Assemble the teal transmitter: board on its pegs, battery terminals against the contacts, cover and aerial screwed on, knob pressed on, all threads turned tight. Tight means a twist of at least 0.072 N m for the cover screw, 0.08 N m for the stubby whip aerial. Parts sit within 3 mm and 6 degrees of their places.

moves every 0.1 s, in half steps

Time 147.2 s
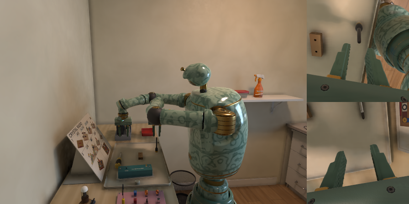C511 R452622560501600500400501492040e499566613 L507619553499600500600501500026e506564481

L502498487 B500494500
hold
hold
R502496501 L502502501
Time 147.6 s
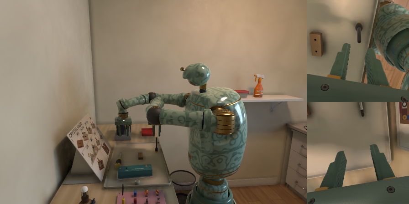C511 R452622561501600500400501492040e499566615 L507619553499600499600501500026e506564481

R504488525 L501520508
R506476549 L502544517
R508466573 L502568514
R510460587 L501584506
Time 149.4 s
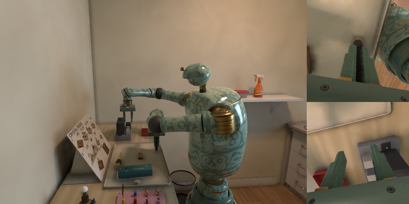C511 R456607593501600500400501491040e514560634 L507638554499600499600501505007e507577483

L489460447500448500500
L484466424500422500500
L481472411500410500500e480454416
L481476408500408500500
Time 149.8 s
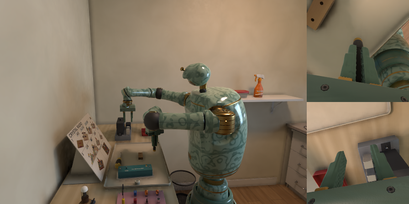C511 R456607593501600500400501491040e514560634 L503631538499600500581501558007e503567469

L481478408500406500500
L481476408500406500500
L481478408500406500500
L481478408498406499500
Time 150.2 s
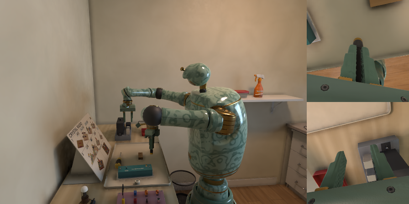C511 R456607593501600500400501492040e514560634 L499626518498600500524500597007e503555450

L481478408500406497500e519458417
L481480408501408498500e525464416
L481484408500408500500e529466424
L482488414499412502500
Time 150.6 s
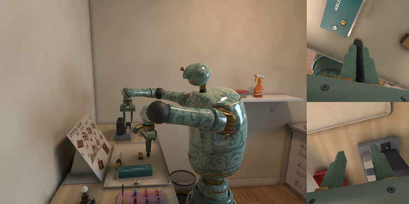C511 R456607593501600500400501491040e514560634 L495622499499600500456499590007e508547433

L486504435500432500500
L491518458498456499500
L496514479498480499500
L499504494
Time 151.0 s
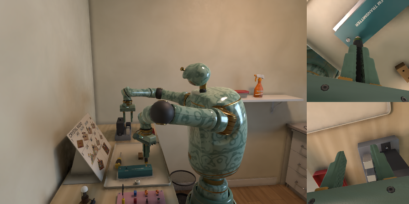C511 R456607593501600500400501492040e514560634 L493625491500600500433500574007e512545425

hold
hold
hold
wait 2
L503504500
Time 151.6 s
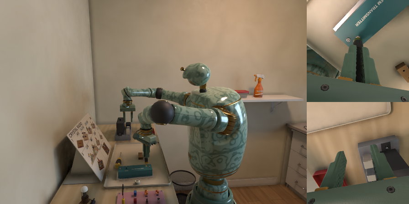C511 R456607593501600500400501491040e514560634 L493625491499600500433500575007e512545426

L503510500
L502512501
L500512500
L500512500
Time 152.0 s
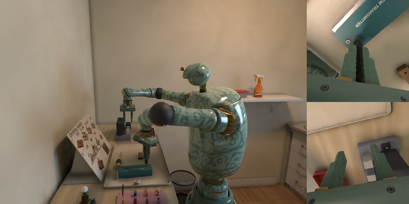C511 R456607593501600500400501491040e514560634 L493628491499600499433500575007e511547426

L501510498
L503506500
hold
hold
L501500498500546500500
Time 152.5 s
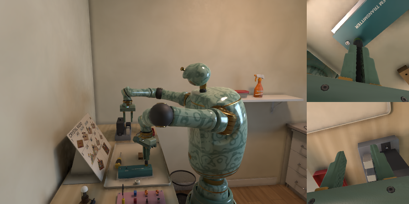C511 R456607593501600500400501491040e514560634 L493629491499600500433500575007e511548426

L501500498500592500500
L501500498499610502500
L501500498499612502500
L500500497498612499500
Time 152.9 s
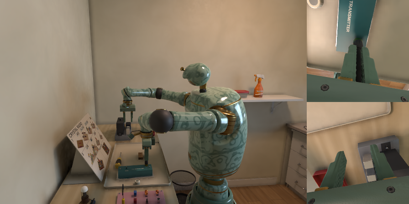C511 R456607593501600500400501491040e514560634 L493629491499600500502500600007e511554423

L500500497498612499500
L500500497500612500500
L500500500500612500500e502538491
L500500500497610500500
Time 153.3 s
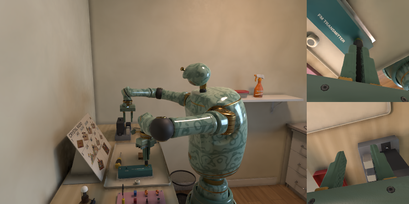C511 R456607593501600500400501491040e514560634 L493629490500600500576500565007e511561421

L500500500497610500500
L498500499500612500500
L498500499500612500500
L499500502499612502500
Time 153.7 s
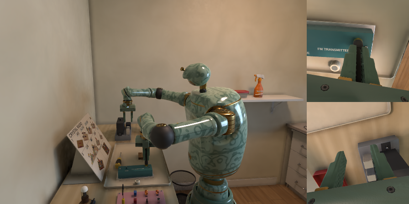C511 R456607593501600500400501491040e514560634 L493629490500600500600500498007e512568420

L499500502499612502500e502534501
L499500502499612502500
L499500502499610502500
L499500502499610502500
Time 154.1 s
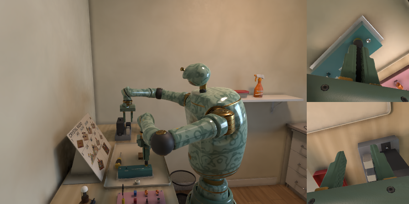C511 R456607593501600500400501491040e514560634 L493629490500600500566500424007e512574421

L499500502499612502500e505538504
L499500502499612502500
L499500502502612501500
L499500502502612501500
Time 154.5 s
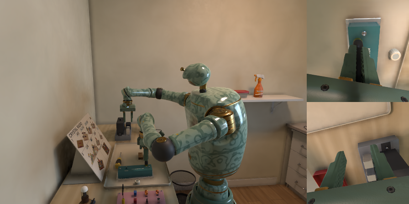C511 R456607593501600500400501491040e514560634 L493629490500600499488499401007e513582422

L500500503499610502500
L500500503499610502500e507536510
L502500501500612500500
L502500501502612501500
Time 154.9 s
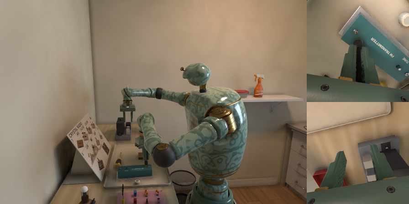C511 R456607593501600500400501492040e514560634 L493629491500600499413499451007e514589424

L502500501500604500500
L502500501500566500500
hold
hold
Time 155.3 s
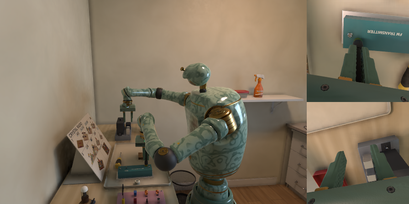C511 R456607593501600500400501491040e514560634 L493629491500600499400500499007e515593425

hold
L502500501500500500509
hold
hold
hold
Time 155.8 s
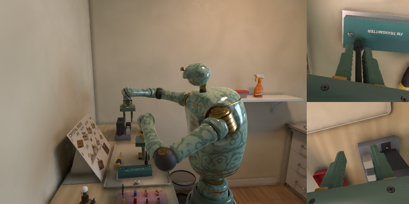C511 R456607593501600500400501492040e514560634 L493629491500600499400500499016e515593425

L500498500500474500500e500498500
L501498498502426501500
L501498498500392503500
L501498498500382500500
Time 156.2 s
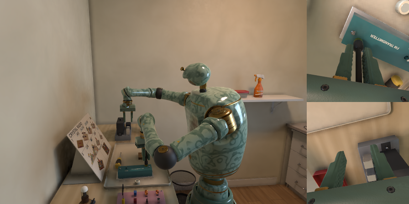C511 R456607593501600500400501492040e514560634 L493629490499600500411499454016e515589423

L500498500500380500500e492466491
L500498500500380500500
L500498500502380501500
L501496498502380501500
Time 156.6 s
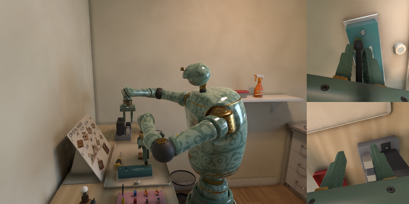C511 R456607593501600500400501491040e514560634 L493629490499600499482499402016e513581422

L503498500500382500500
L502498501500382500500e495470496
L500498500502380501500
L500498500502380501500
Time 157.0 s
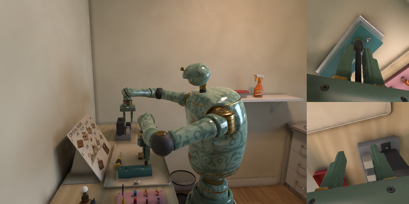C511 R456607593501600500400501491040e514560634 L493629490499600500565500424016e512574421

L500498500500380500500
L502498501500382500500
L503500500502382501500
L503500500502380501500e499474502
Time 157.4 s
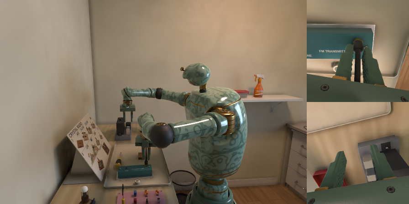C511 R456607593501600500400501491040e514560634 L493628491499600499600501492016e511565421

L501498498501380498500
L500498500501382498500
L500498500502382501500
L502498501502380501500
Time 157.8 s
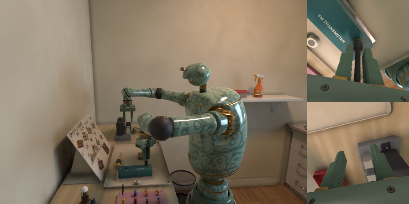C511 R456607593501600500400501492040e514560634 L493629490499600500560501580016e511559422

L503498500500380500500
L501500498500380500500
L500500500502382501500
L500498500502382501500e501472508
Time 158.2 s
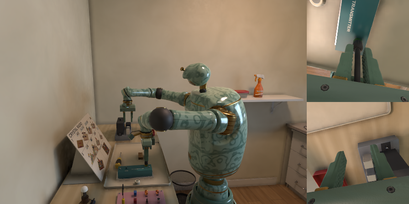C511 R456607593501600500400501491040e514560634 L493629490499600499485501599016e511551425

L502498501500408500493
L502498501500454500500
hold
L500498500500500500497
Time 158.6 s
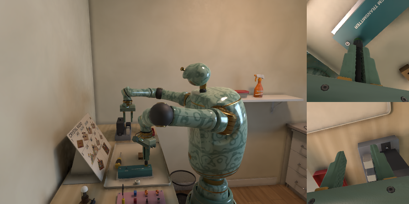C511 R456607593501600500400501491040e514560634 L493629490499600499437500577009e511548426

hold
hold
L500500500500526500500
L500500500500574500497
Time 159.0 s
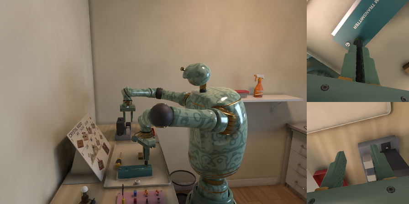C511 R456607593501600500400501491040e514560634 L493629490499600499449500586007e511548426

L500502500500608500500
L500502500500620500500
L500500500498620499500
L500500500498620499500
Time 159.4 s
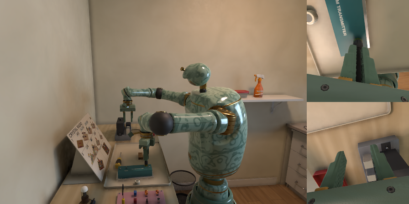C511 R456607593501600500400501492040e514560634 L493629491499600499534501594007e511555423

L500502500498620499500
L501502498498620499500
L501502498500620500500e503542492
L501502498500620500500
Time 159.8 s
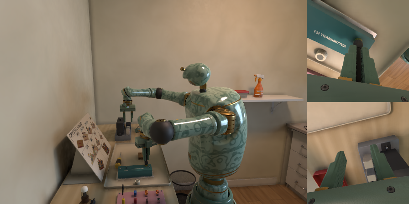C511 R456607593501600500400501492040e514560634 L493629490499600500595501532007e511563421

L500502500498620499500
L502500501497620500500
L502500501499620502500
L502502501499618502500e503540500
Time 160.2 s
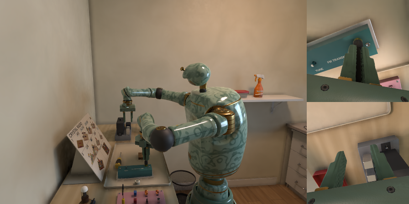C511 R456607593501600500400501492040e514560634 L493629490500600500589500455007e512570421

L503502500499620502500
L502500501499620502500
L502500501499620502500
L502500501499620502500
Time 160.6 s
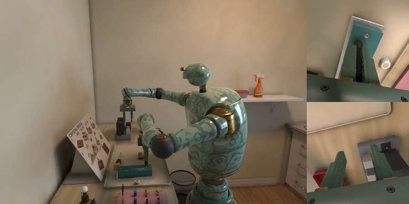C511 R456607593501600500400501491040e514560634 L493629490500600500510500400007e513577421

L502500501500620500500e506540505
L503500500500620500500
L503500500499620502500
L502500501499618502500
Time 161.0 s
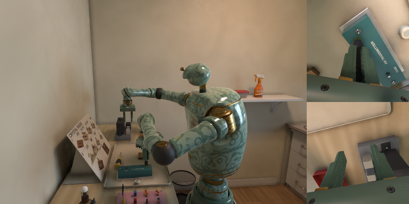C511 R456607593501600500400501492040e514560634 L493629490499600500428499430007e514585422

L502500501500618500500e509542512
L500500500500620500500
L500500500500594500500
L500500500499544502500
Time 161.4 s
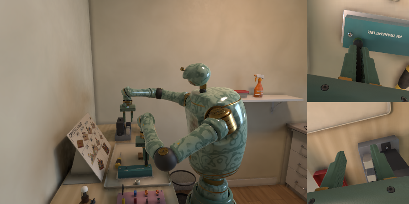C511 R456607593501600500400501491040e514560634 L493629490500600500400500498007e516592424

L500500500499510502500
hold
L500500500500500500500
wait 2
L500500500499500502509
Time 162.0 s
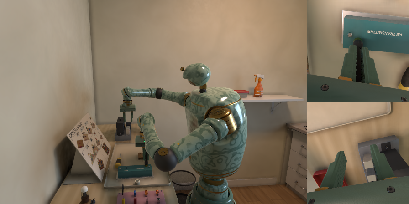C511 R456607593501600500400501491040e514560634 L493629490500600500400500499007e516593424

hold
hold
hold
L503500500500472500500
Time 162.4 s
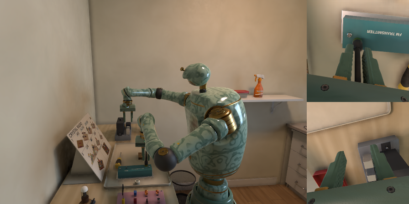C511 R456607593501600500400501491040e514560634 L493629490499600499400499499016e516593425

L502500501500426500500
L502498501502392501500e494470491
L500498500502382501500
L501498498502380501500
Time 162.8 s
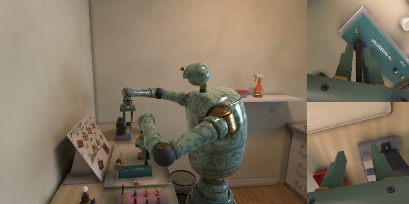C511 R456607593501600500400501492040e514560634 L493629490499600499432499427016e514587423

L501498498500380500500
L502498501500380500500e494468495
L502498501502380501500
L502498501502382501500
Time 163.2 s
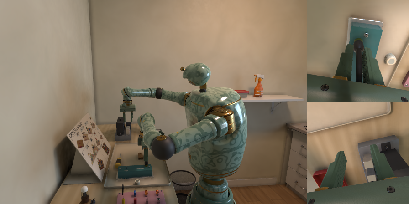C511 R456607593501600500400501492040e514560634 L493629490499600499515499401016e513579421

L500498500502382501500
L500498500502380501500
L501498498500380500500
L503498500501382498500e496472499
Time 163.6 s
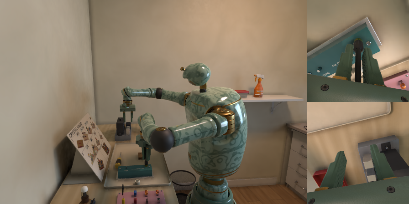C511 R456607593501600500400501491040e514560634 L493629490499600499581500441016e512571421

L502498501502382501500
L500498500502380501500
L500498500500380500500
L503498500501380498500
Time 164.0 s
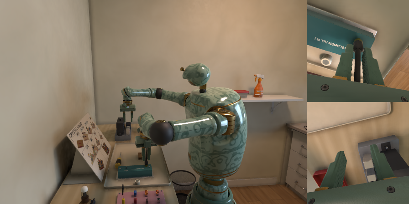C511 R456607593501600500400501491040e514560634 L493629490499600499593501536016e511564422

L502498501502382501500
L500500500502382501500
L501500498500380500500e500474503
L501498498500380500500
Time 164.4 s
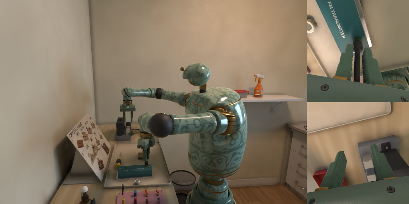C511 R456607593501600500400501492040e514560634 L493629490499600499530501596016e511557423

L502498501502382501500
L502498501502380501500
L500498500502380501500
L500500500500408500493
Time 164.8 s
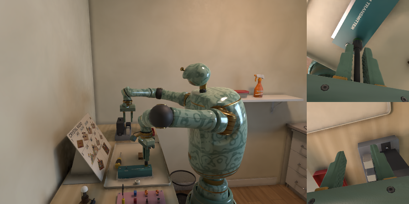C511 R456607593501600500400501492040e514560634 L493629490499600499453500588016e511549425

L503500500501456498500
L503500500502488501497
L502498501
L502498501500502500500
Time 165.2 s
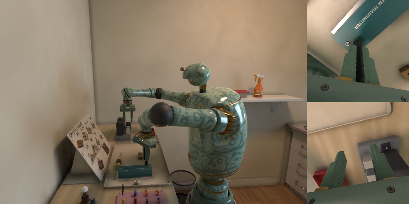C511 R456607593501600500400501491040e514560634 L493629490499600499437500577007e511547426

hold
L502498501500528500497
L502500501500574500500
L502500501500608500500
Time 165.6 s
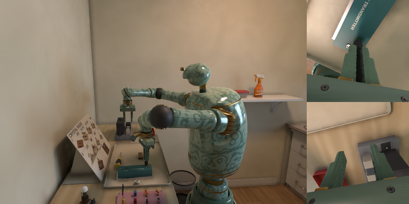C511 R456607593501600500400501491040e514560634 L493629490499600499468500595007e511549425

L502500501498618499500
L502500501498620499500
L500500500500620500500
L500500500500620500500e502542487
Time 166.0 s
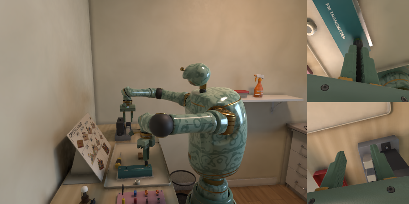C511 R456607593501600500400501491040e514560634 L493629490499600500545501589007e511557423

L500500500498620499500
L500500500498620499500
L500500500500618500500
L500500500500618500500
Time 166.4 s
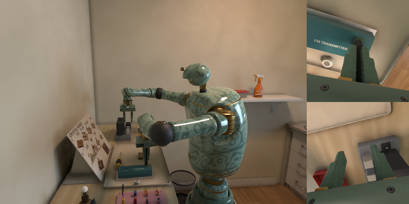C511 R456607593501600500400501492040e514560634 L493629490500600500599500510007e511565421

L500500500499620502500
L502500501499620502500e503538500
L502500501499620502500
L502500501499620502500
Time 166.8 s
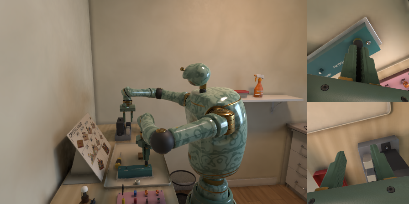C511 R456607593501600500400501491040e514560634 L493629490500600500570500428007e512572421

L502500501500620500500
L502500501500620500500
L502500501500618500500e505540506
L502500501500618500500
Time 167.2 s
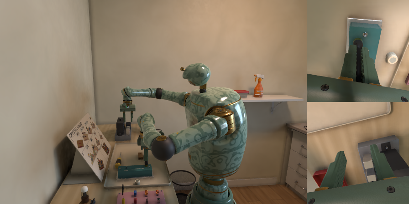C511 R456607593501600500400501491040e514560634 L493629490500600499488499401007e513579421

L502500501500620500500
L502500501500620500500
L502500501500620500500
L502500501500620500500e509540512
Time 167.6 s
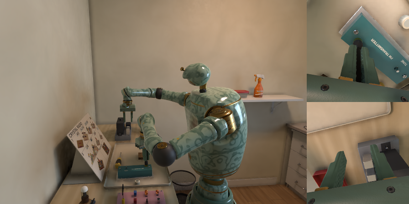C511 R456607593501600500400501491040e514560634 L493629490499600499415499448007e514586422

L502500501500620500500
L500500500500592500500
L500500500500544500500
hold
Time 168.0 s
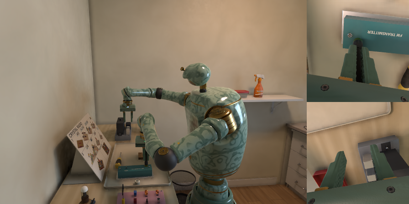C511 R456607593501600500400501492040e514560634 L493629490500600500400500499007e516592424

hold
L502500501499500502509
hold
L500500500500500500500
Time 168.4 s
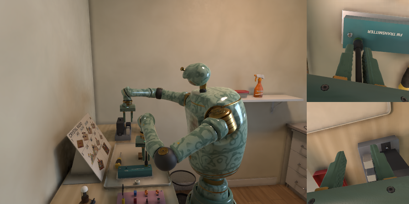C511 R456607593501600500400501491040e514560634 L493629490499600499400499499016e516592424

hold
L502500501500492500500
L502498501500450500500
L502498501502406501500e494474491
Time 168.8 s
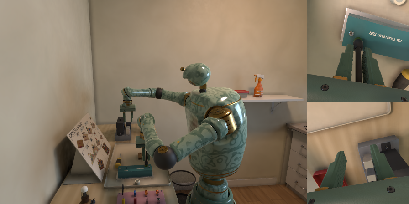C511 R456607593501600500400501491040e514560634 L493629491499600499404499474016e515591424

L501498498502384501500
L501498498500380500500
L500498500500380500500e492466494
L500498500502380501500
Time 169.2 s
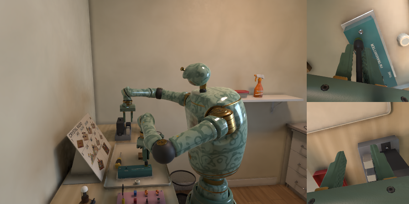C511 R456607593501600500400501491040e514560634 L493629491499600499460499408016e514583422

L501498498502382501500
L503498500500382500500
L502498501500380500500
L500498500500380500500e496470499
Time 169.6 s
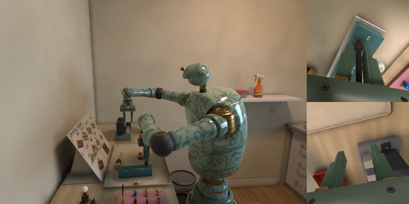C511 R456607593501600500400501491040e514560634 L493629490499600499547500412016e512575421

L500498500502382501500
L502500501502380501500
L503498500500380500500
L501498498501382498500
